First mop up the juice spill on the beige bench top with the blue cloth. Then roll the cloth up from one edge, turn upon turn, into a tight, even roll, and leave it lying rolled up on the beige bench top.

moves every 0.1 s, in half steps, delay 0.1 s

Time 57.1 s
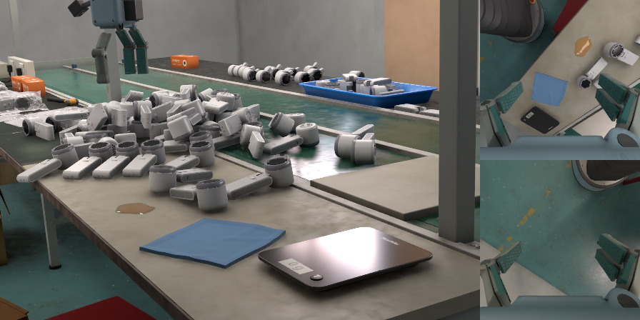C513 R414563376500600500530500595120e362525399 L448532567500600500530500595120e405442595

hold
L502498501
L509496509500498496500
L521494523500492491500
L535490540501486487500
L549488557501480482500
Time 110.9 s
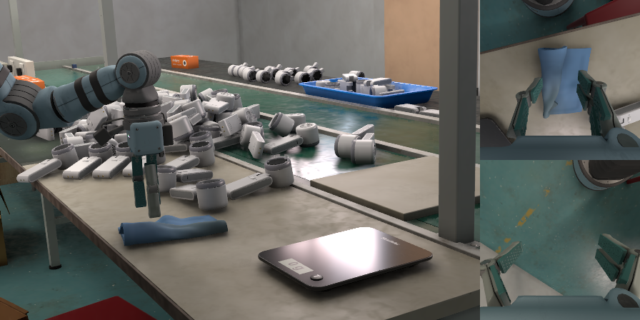C513 R415576376500600500530500595120e362538399 L459584550501600499459501591059e402543567

L516496488470496479500
L517496486469500478500
L517494486467500477500
L517494486467500477496
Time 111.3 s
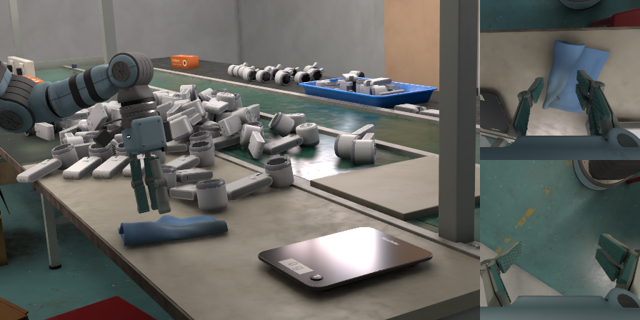C513 R414576376500600500530500595120e362538399 L462584548516597480455525586059e396540578

L517494486467502477500
L517496486467502477500
L516494488469500478500
L516494488469500478496
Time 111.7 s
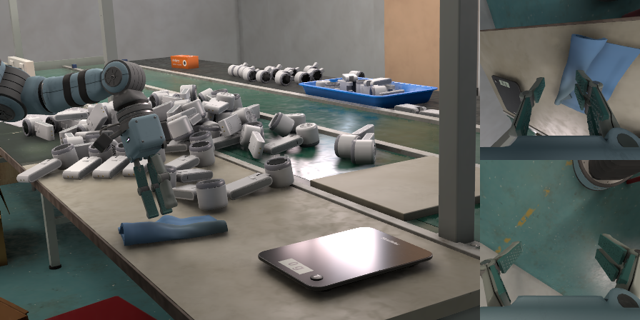C513 R414576376500600500530500595120e362538399 L466583544531585457462553576055e390537586

L516494488467500477500
L516494488468500475500
L516494488470498476500
L517494489470498476496
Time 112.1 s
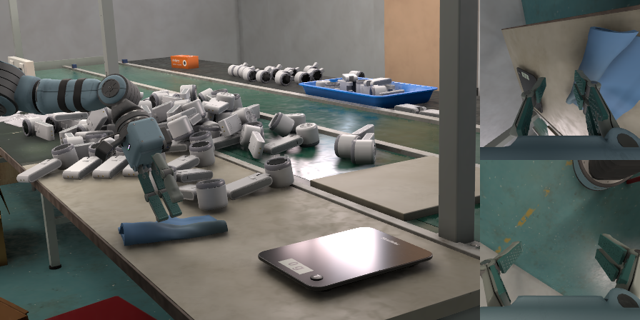C513 R414576376500600500530500595120e362538399 L469582542542570442470571564051e386536589

L517494489470498476500
L517494491470498476500
L515496490469500478500
L515500490470498479500
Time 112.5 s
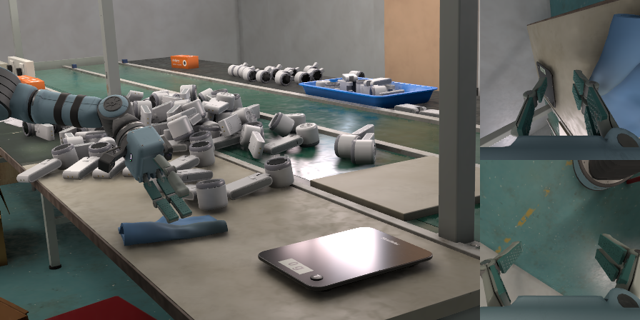C513 R414576376500600500530500595120e362538399 L472581540552548429482587546047e384539586

L513518484483498486500
L509538480494498494497
L504546484
L499544497
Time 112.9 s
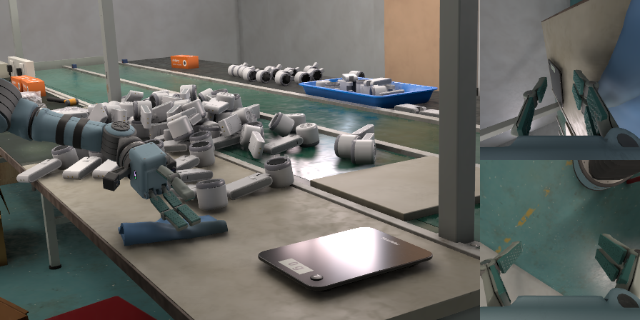C513 R414576376500600500530500595120e362538399 L475586536556535425489593535044e387544578

L492524523
L486504545
L481492558
L481490558
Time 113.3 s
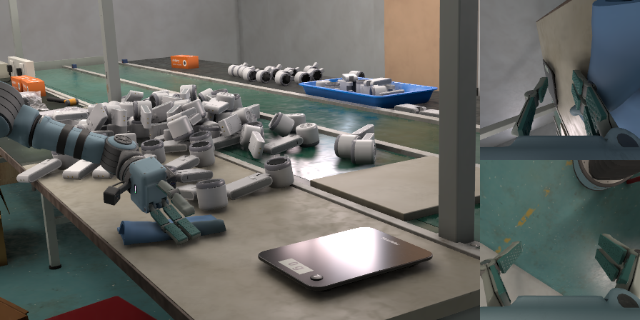C513 R415576376500600500530500595120e362538399 L473590542556536425489593536044e386542581

L484488558
L484488558
L482486557
L482488557
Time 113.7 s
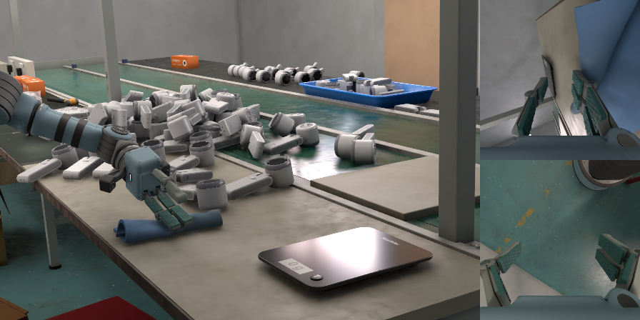C513 R415576376500600500530500595120e362538399 L469587554556536425489593536044e385537588

L482494557
L484498553
L492488530502500501500
L501474503504500500500
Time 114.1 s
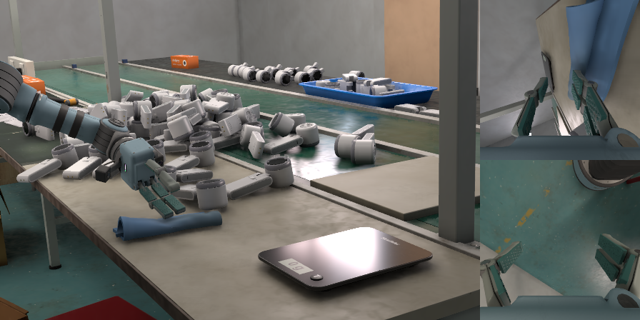C513 R414576376500600500530500595120e362538399 L466586566556536425489592536044e384533592

L508466473506500501500
L512464454506500501500
L514478446498500499500
L514494450490502497500
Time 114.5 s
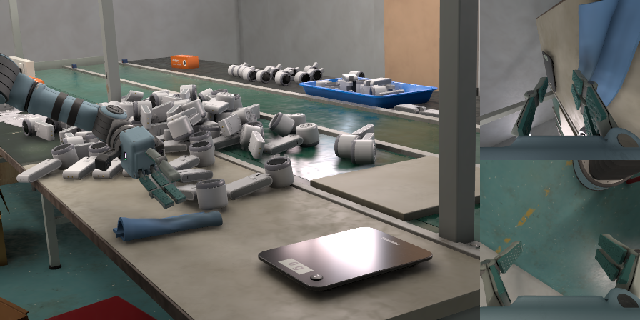C513 R414576376500600500530500595120e362538399 L468579558556539427488591540044e382531595

L510502466
hold
hold
hold
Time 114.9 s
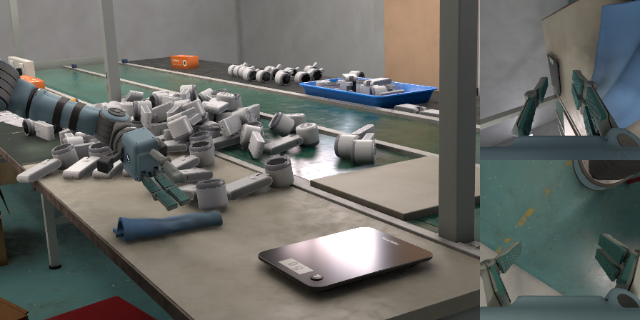C513 R415576376500600500530500595120e362538399 L469579554556536425489593536044e383534593

hold
L503504524512504507500
L505510549523510513500
L504524559529514518500
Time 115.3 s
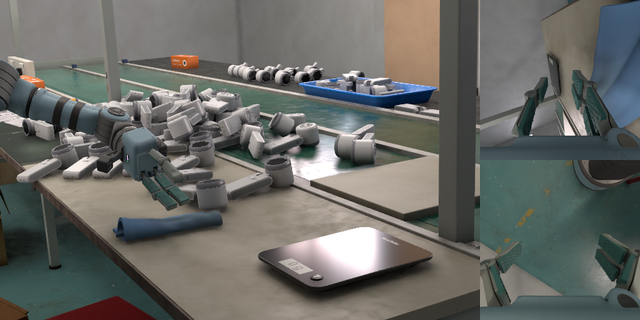C513 R414576376500600500530500595120e362538399 L470580559552544426487589544044e385531594

L503536552527516517500
L505542532521514516500
L506540510516512513500
L504532497509508509500
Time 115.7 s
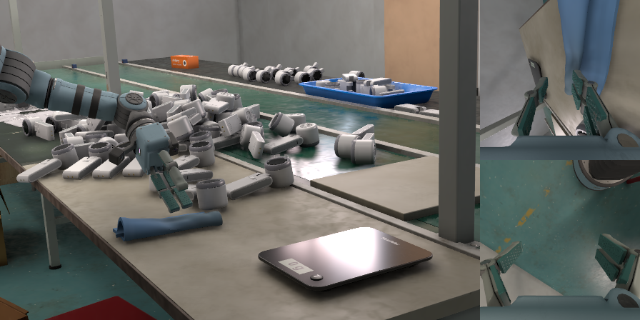C513 R415576376500600500530500595120e362538399 L470588566539559429483580557044e395531589

L502520492
L502508485
L502502476
L503502470
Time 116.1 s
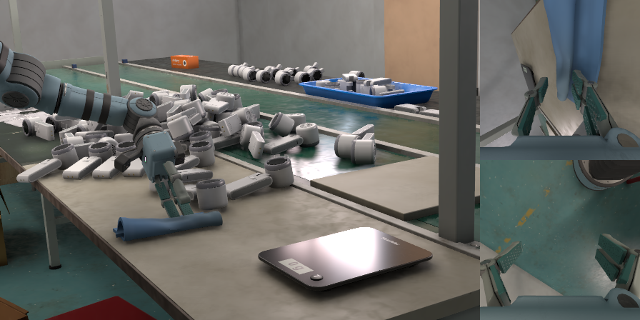C513 R414576376500600500530500595120e362538399 L471590563536561429482579559044e397533586

L505502466
L504502468
L503498474
L499484490497496496500
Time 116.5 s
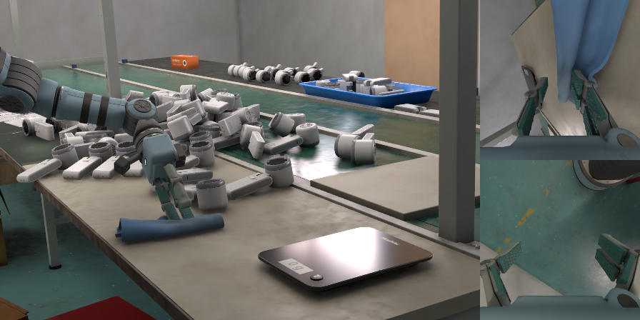C513 R414576376500600500530500595120e362538399 L472590557536561430482579559043e395535585

L495468504493492492500
L494454503487488486500
L495448488483484481500
L504460459481480480500
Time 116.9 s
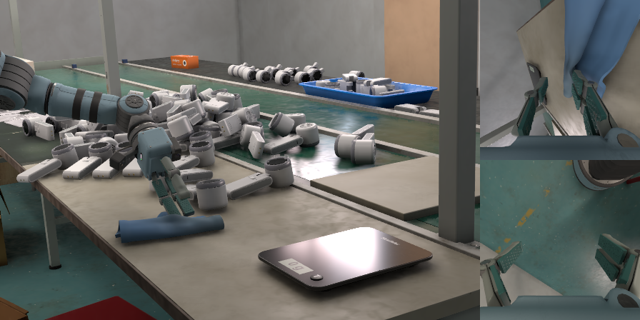C513 R415576376500600500530500595120e362538399 L471584557545555429484583554044e387532593

L511478440482480483500
L510492453488486489500
L503496481
hold
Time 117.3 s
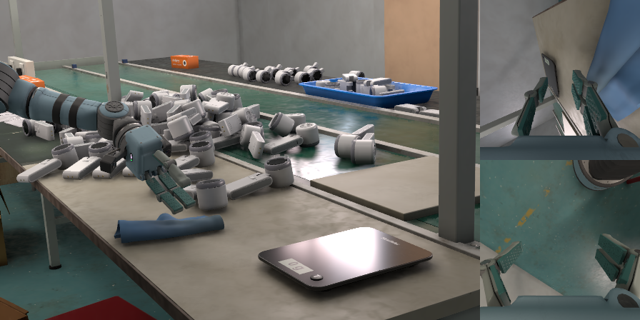C513 R415576376500600500530500595120e362538399 L472579548558543431487589544044e382535591

hold
hold
hold
L502504476499504502500
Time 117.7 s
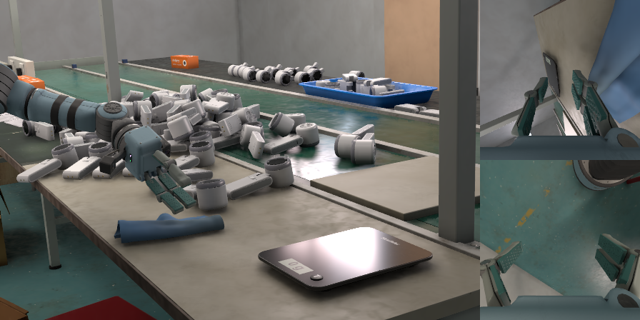C513 R414576376500600500530500595120e362538399 L472579548558543431487589544044e382535591

L504510456498506503500
L505526457
L507542472499502502500
L503548486500502500500
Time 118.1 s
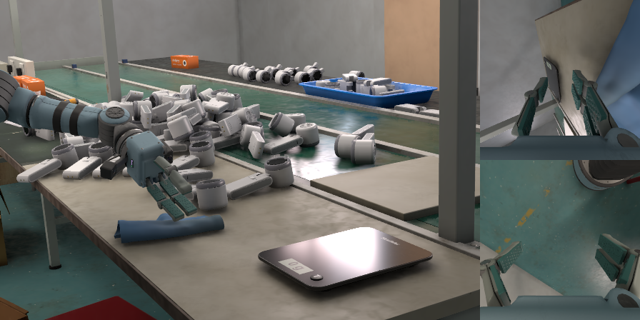C513 R414576376500600500530500595120e362538399 L473584540555543428487589543044e385541584

L498542499
L491524525
L485504547
L483492559
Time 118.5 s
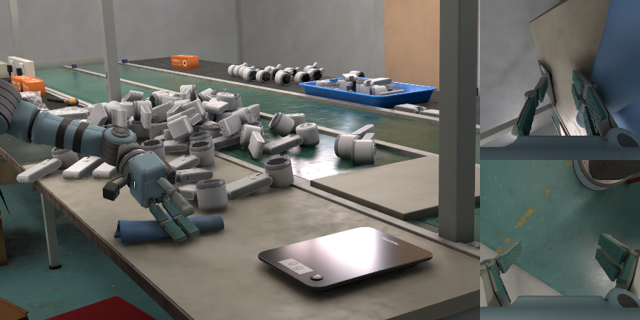C513 R415576376500600500530500595120e362538399 L473590543555543428487589543044e385541583

L482486561
L483484559
L483482559
L484486558
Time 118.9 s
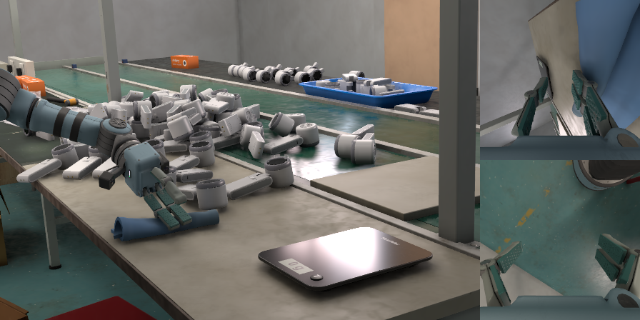C513 R414576376500600500530500595120e362538399 L469587555555543428487589544044e383535591

L481492558
L482498561
L483504555
L490504534
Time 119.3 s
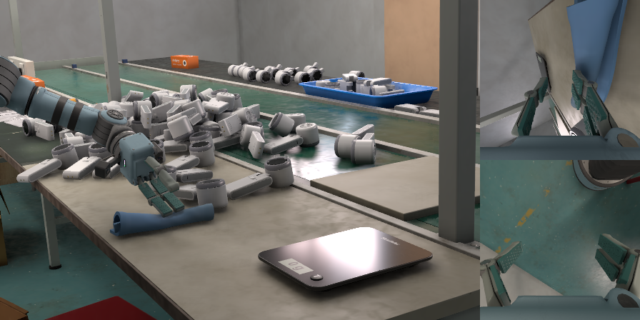C513 R414576376500600500530500595120e362538399 L465586567555543428487589544044e383531595

hold
L500500500
hold
hold
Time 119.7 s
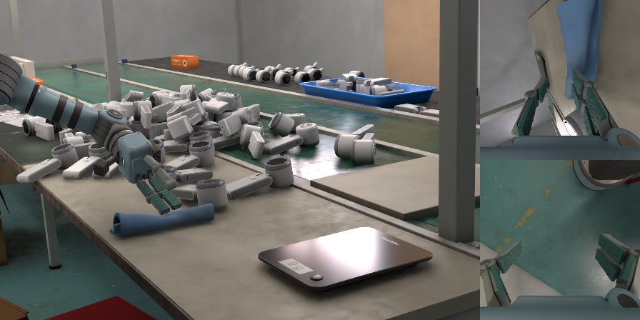C513 R414576376500600500530500595120e362538399 L464586570555543428487589543044e383531595

hold
L503482499510502506503
L506466497522504510505
L506460494531504515500
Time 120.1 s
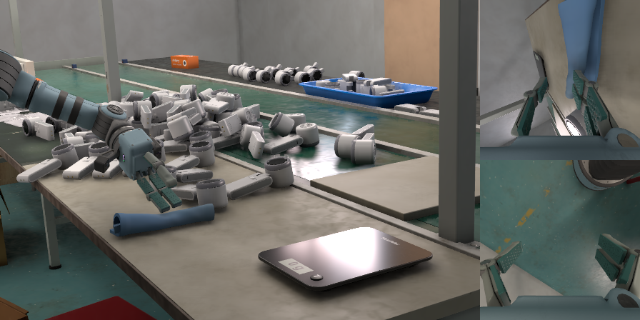C513 R415576376500600500530500595120e362538399 L465583570552550431484585550049e382526599

L506466494533506518503
L507480492534508521500
L510494494532508520500
L510504494534506521500
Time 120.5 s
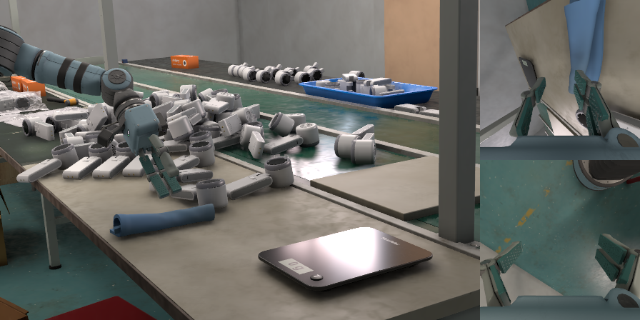C513 R414576376500600500530500595120e362538399 L466579568541572444476568570052e386519603

L509506496534504521505
L508508498534504521500
L508508498534506521500
L508510498536506522500
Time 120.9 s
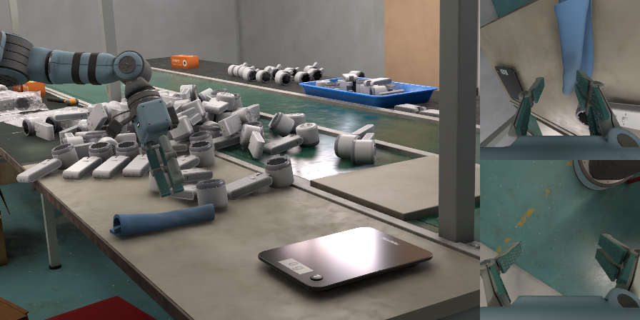C513 R414576376500600500530500595120e362538399 L468580568525590464470542586057e393525596

L509512496536506522505
L509514496536506522500
L507516495536506522500
L507512495536506522503
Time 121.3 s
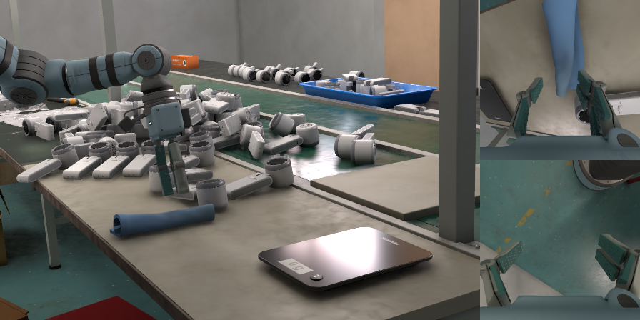C513 R415576376500600500530500595120e362538399 L470583568511598484469518593062e404532581

L506506494534512521500
L503502495524548511500
L500502496511586504500
L498502499502608501500
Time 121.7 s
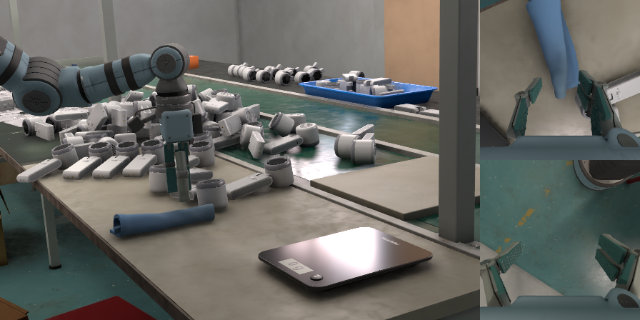C513 R415576376500600500530500595120e362538399 L471583567500600500499500600065e411534570

L497500501500610500500
L498500499500610500500
L498500499500610500500
L500500500500610500500
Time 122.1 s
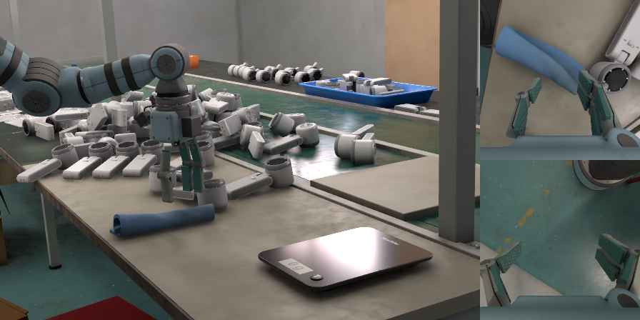C513 R415576376500600500530500595120e362538399 L471583567500600500577500564065e411534570

L500500500500610500500
L500500500500610500500
L500500500500610500500
L500500500500610500500
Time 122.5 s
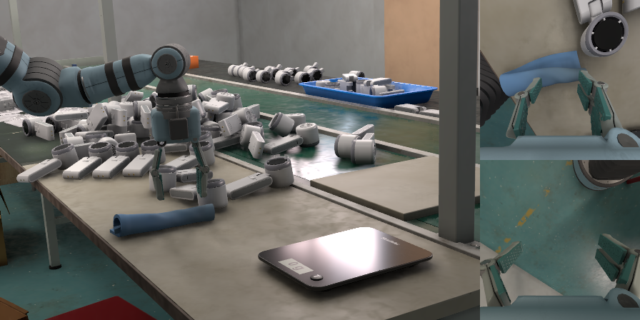C513 R414576376500600500530500595120e362538399 L471583567500600499600500500065e411534570

L500500500500608500500
L500500500500608500500
L500500500500610500500
L498500499500610500500
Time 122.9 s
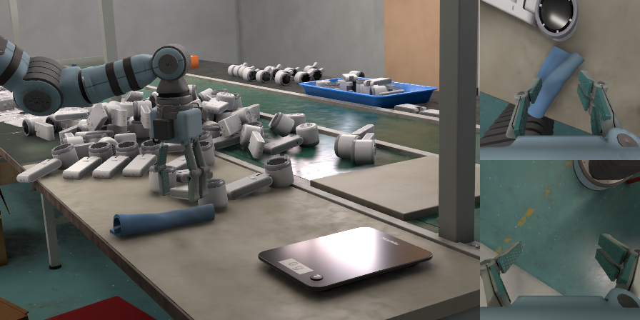C513 R415576376500600500530500595120e362538399 L471583567499600500563500423065e412533570

L498500499500602500500
L500500500500564500500
L500500500500528500500
hold
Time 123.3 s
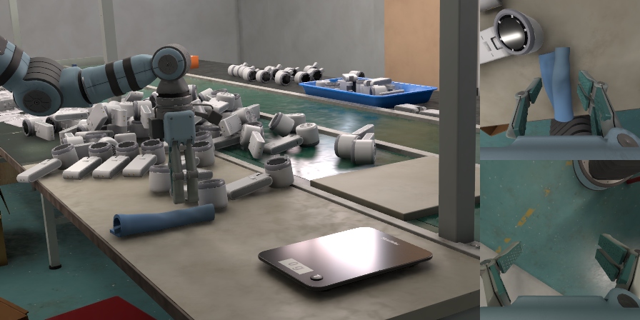C513 R415576376500600500530500595120e362538399 L471584567499600500529500404065e412534570

hold
L510520508495486497500
L517542514489478496500
L514550512490482497500
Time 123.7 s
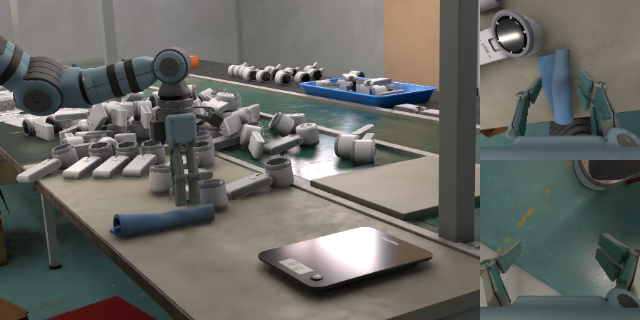C513 R414576376500600500530500595120e362538399 L473589568500600495537495407065e412533570

L506542506
L502534501
L500522500499498497487
L497510505497496496500
